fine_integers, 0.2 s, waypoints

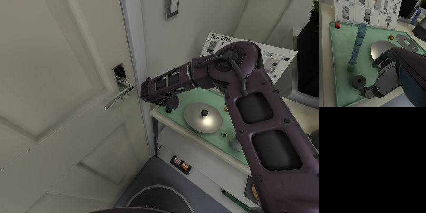R 526 44 70, 29 11 -95, 36 -93 0, 34, tips 13 7 105, 13 71 105, 5 37 62, -8 34 55, -18 33 50. Base. Head 11 50. Camera 127 15 525, 63 13 -76, 19 -98 0
52615,4351,7002,-30023,-5534,-4717,3406,1314,749,10456,1297,7142,10507,530,3688,6194,-804,3363,5549,-1813,3322,4971,0,0,0,1952,8680

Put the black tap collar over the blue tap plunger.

52630,4723,5747,-30004,-5480,-4744,3416,1318,743,10456,1299,7159,10507,529,3688,6203,-807,3356,5549,-1798,3324,4976,-13,17,6,1953,8679
